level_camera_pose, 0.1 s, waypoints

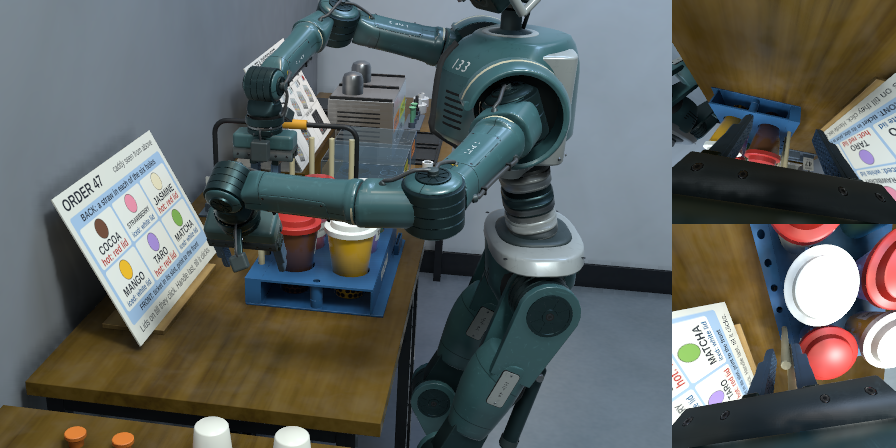R -122 592 1597, 0 100 0, 98 0 -18, 23. L -126 623 1363, 11 82 56, -98 1 19, 83. Base. Camera 769, 1 38 93, 100 -1 0
R469648649500600500598500482023 L469656591511582556402501519083 B500500500

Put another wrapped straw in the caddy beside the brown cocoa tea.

R469648649500600500598500481026 L469656591512582555402501519083
